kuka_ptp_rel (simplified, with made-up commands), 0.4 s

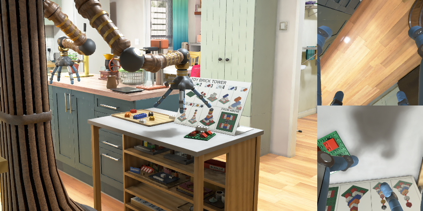R joints 75 42 -90 95 42 -94 -25, 604 -417 126, 0 -1 -100, 72 69 0, 73, tips 0 -47 179, 145 0 159, 0 46 179, -146 0 158. L joints -3 47 86 97 -48 -98 1, 454 674 188, 0 0 -100, 0 -100 0, 195, tips 0 110 179, 110 0 179, 0 -110 179, -110 0 179. Torso joints 568. Base. Camera -771 -1884 529, 62 76 -19, 77 -64 0

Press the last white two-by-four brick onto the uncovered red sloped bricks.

R: PTP_REL {A1 -4.72, A2 0.11, A3 -7.10, A4 6.87, A5 -0.42, A6 -0.48, A7 -7.28}
R: GRIP(73.4)
L: PTP_REL {A1 0.02, A2 -0.03, A3 0.03, A4 -0.08, A5 0.03, A6 0.06, A7 0.02}
